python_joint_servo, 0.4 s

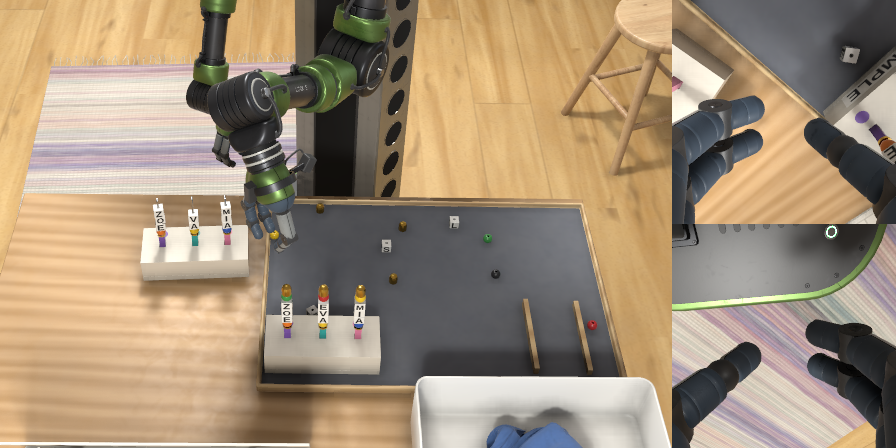R joints -20 -12 37 14 -64 10, 73 -199 505, 0 0 -100, 100 0 0, 27, tips 0 -23 145, 12 22 147, -12 22 147. L joints 7 12 106 -37 -99 -124, 531 340 978, 0 -1 -100, 25 97 -1, 24, tips 0 21 145, 12 -20 147, -12 -20 147. Torso joints 684. Base. Camera 1283 1043 2102, -54 -42 -73, -63 78 2
right.servo_j([-0.356, -0.213, 0.646, 0.245, -1.110, 0.167])
right.gripper.move(0.027)
right.move_thumb(0.000, -0.023, 0.145)
right.move_index(0.012, 0.022, 0.147)
right.move_middle(-0.012, 0.022, 0.147)
left.servo_j([0.121, 0.213, 1.858, -0.643, -1.735, -2.160])
left.gripper.move(0.024)
left.move_thumb(0.000, 0.021, 0.145)
left.move_index(0.012, -0.020, 0.147)
left.move_middle(-0.012, -0.020, 0.147)
torso.move(0.684)
base.move(0.000, 0.000, 0.000)

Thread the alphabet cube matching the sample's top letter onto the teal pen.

right.servo_j([-0.355, -0.213, 0.645, 0.244, -1.110, 0.167])
right.move_thumb(0.000, -0.023, 0.146)
right.move_index(0.012, 0.021, 0.147)
right.move_middle(-0.012, 0.021, 0.147)
left.servo_j([0.265, 0.219, 1.664, -0.675, -1.649, -1.958])
left.move_thumb(0.000, 0.022, 0.145)
